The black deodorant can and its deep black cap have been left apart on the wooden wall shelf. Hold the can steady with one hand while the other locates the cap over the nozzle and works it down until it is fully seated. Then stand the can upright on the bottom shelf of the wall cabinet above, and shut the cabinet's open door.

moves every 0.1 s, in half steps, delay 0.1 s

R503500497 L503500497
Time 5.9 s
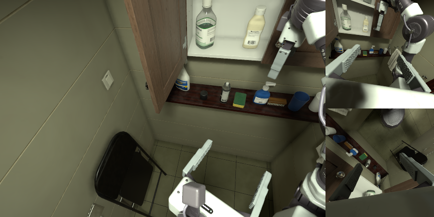C553 R577598355500600500432500426104e578574290 L527590285561519577579498438104e448622215

R503504497 L502504499
R502514499e498518506 L502514499e499518502
R501530498e498536506 L502530499e500536500
R501548498e496550505 L501548498e498552499
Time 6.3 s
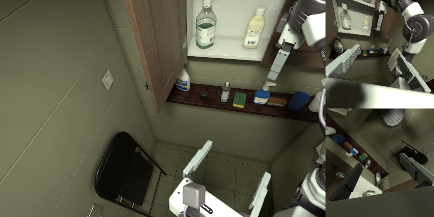C553 R577600355500600500433500426104e579574289 L528592285561519577579498438104e448623215

R501558498e498548499 L501558498e496558501
R502554499e498546499 L501554496e496556501
R503548497e498546501 L503550497e498552501
R503544497e497548503 L503542497e500548500
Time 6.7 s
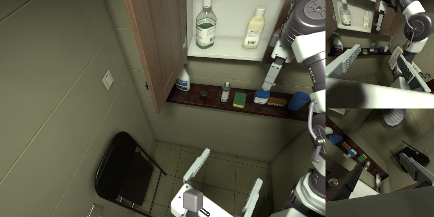C553 R577611355500600500433500426104e579583289 L527603285561519577579498438104e447634215

R503544497e496548505 L503544497e499548502
R503544497e499546504 L503544497e499548502
R502542499e498546506 L502544499e499546502
R502540499e498548506 L502540499e502544501
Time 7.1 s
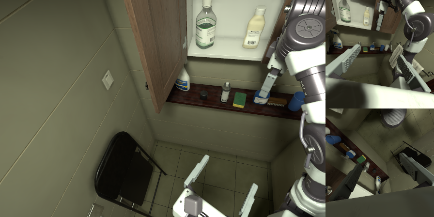C553 R577620355500600500432500426104e579592289 L527612285561519577579498438104e447643215

R502530499e496548511 L502528499e504536501
hold
hold
L503498497
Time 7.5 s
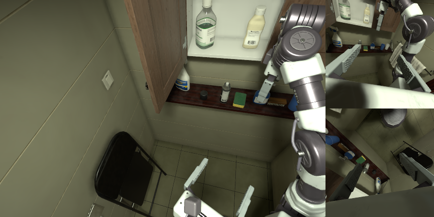C553 R577625355500600500433500426104e578600290 L527617285561519577579497438104e448649215

hold
hold
hold
R501504502501498498472 L498506506502500499472
R503508509502494494500 L496514513505500497500
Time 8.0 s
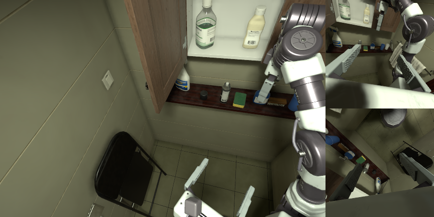C553 R577625355500600500433500426104e579600290 L527617285561519577579498438104e448649215

R506516521501486490500 L487530529509502492500
R507524531503480484500 L478542544514502490500
R507532544502474480500 L471558562517504484500
R508536550503470476500 L468568572520504481500
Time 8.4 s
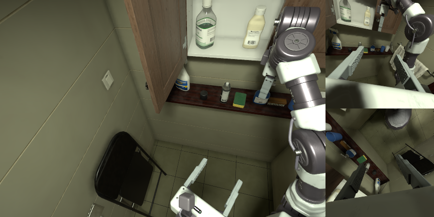C553 R578627358506600501439505421078e577601292 L525622290562512577578498437078e445659218

R509540553506468475500 L464576575522504477500
R511540554506468475500 L468578572524502478500
R511540552506466475500 L469580566524500478500
R512540550506466475500 L472582565524500476500
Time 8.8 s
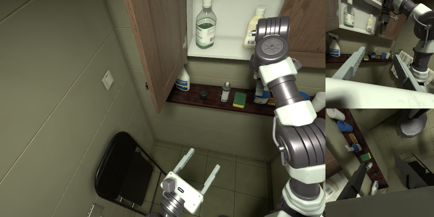C553 R579635369522597507458516411076e571603295 L518636305564493576576496435076e442688225

R512544550507466477500 L474584565524500476500
R509544551507466477500 L473586567523498474500
R508546550509466478500 L474586565523498474500
R506546548509464478500 L477588562525496474500
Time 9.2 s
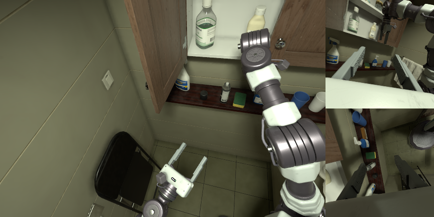C553 R580644379535592517483524404076e566605296 L512652318561471573575494435076e452720230

R507546546509464478500 L478590558525496474500
R504548547508464480500 L479592556525494474500
R502548547508464480500 L481592557525494474500
R502550547508464480500e461520503 L483594555525492472500
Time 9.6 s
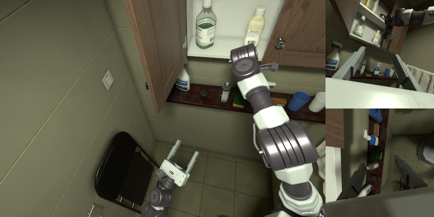C553 R581653389543585531510529405076e562607296 L507670330553449568576491435076e469744231

R500550546508464480500 L484594552525492472500
R499552544510464480500 L485598550525492472500
R499552544510464480500 L485596548525492472500
R498552541510464480500 L490596545523492472500
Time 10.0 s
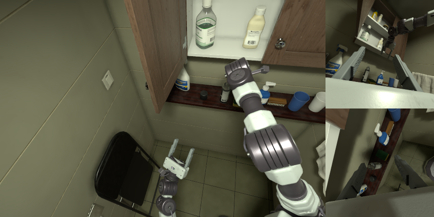C553 R581664399545577546537531412076e555610296 L503689341538430560577488437076e486756235

R498550539508464480500 L491586537520490475500
R497550537510466480500 L493574529517492478500
R494550534510464480500 L494552519514494483500
R491550531510464480500 L497530510507496490500
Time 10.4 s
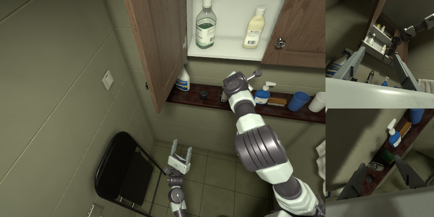C553 R581674408542568561561529426076e550614298 L502706349522417550578484440076e500757244

R490548526511464478500 L497512503504498495500
R487550523511464478500e478528525 L499504498
R484550518511464478500e480528525
R485550516510466480500
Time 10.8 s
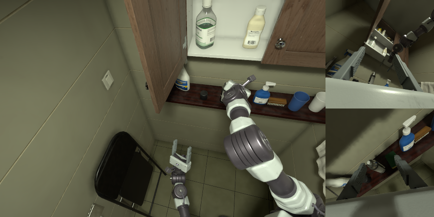C553 R579684414534558574580523445076e545619301 L501711351517414547578483440076e503755248

R484548512511466478500
R481546507513466479500
R479546502513464479500
R477544499512466481500
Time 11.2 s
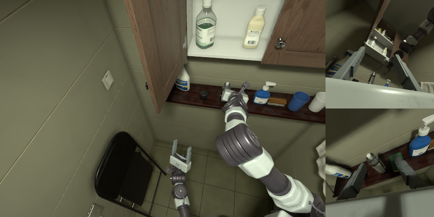C553 R576694417523548585593514466076e541625306 L501711351517414548578482440076e503755248

R480540498510470482500
R482532497509474484500e487530528
R489520496506482487500
R493510496504488493500
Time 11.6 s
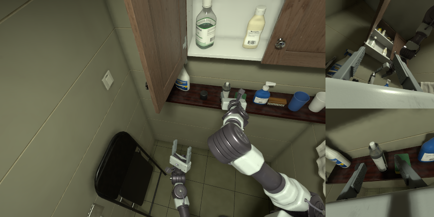C553 R572703418511540591599503487076e537632311 L501711351517414548578482440076e503755248

R497504497 L501498496
hold
hold
hold
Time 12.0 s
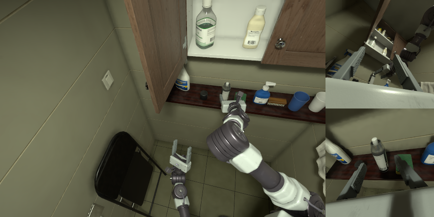C553 R571705417507538592600500492076e537633313 L501711351517414548578482440076e503755248

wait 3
R500496492 L500496492
hold
hold
R501496496
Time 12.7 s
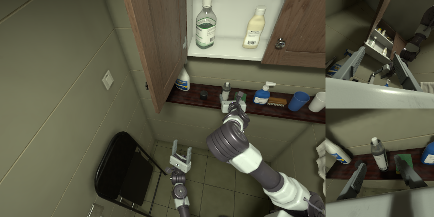C553 R571705417507538592600500492076e537633312 L501711351517414548578482440076e503755248

hold
hold
R501500504
R502504515
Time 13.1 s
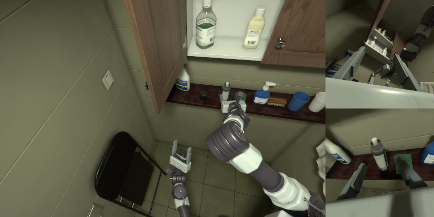C553 R571705417507538592600500492076e537633312 L501711351517414548578482440076e503755248

R503510532501498498500
R506518550
R506522562500498500500e503544553
R507526567e502554555
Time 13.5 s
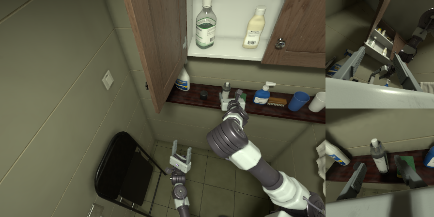C553 R571707423506538592600499493076e538636318 L501711351517414548578482440076e503755248

R504522562502498501500e504550549
R503518551e504548543
R504510535e497542530
R502506520500500500460e493534517
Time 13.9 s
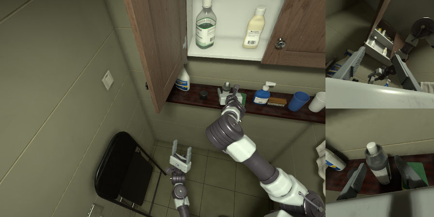C553 R572712436505537593600500494076e539645327 L501711351517414548578482440076e503756248

R501500509500500500460e495522511
R499500502500500500460
R500498500500500500460
R501498498500500500460
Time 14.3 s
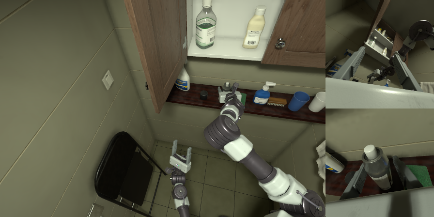C553 R572713440505538593600500494063e538649329 L501711351517414548578482440076e503755248

R501498496500500500460
R501496496500500500490
R501496496500500500490
R501496496500500500490
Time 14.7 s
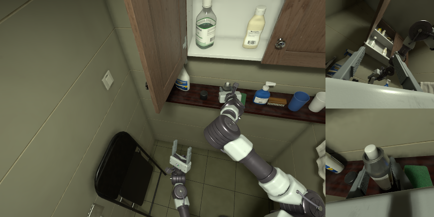C553 R572713440505538592600500494049e538649329 L501711351517414548578482440076e503755248

hold
hold
R499496496
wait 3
R501486496
R500474494
